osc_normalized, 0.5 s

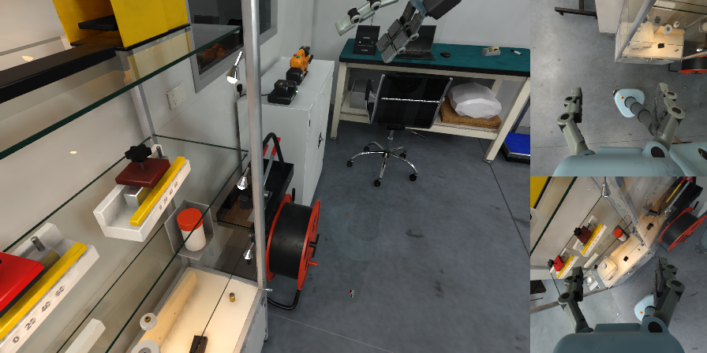R 404 -461 1581, 67 -11 -73, -56 -72 -41, 104. L 352 370 1468, 42 -11 -90, -1 -99 12, 104. Camera 380 99 1712, 27 -75 -61, -95 -32 -2

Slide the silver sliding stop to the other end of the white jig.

[0.167, -0.037, -0.158, -0.036, -0.080, 0.078, -0.02, 0.001, 0.000, -0.002, 0.000, 0.000, 0.000, -1.00]
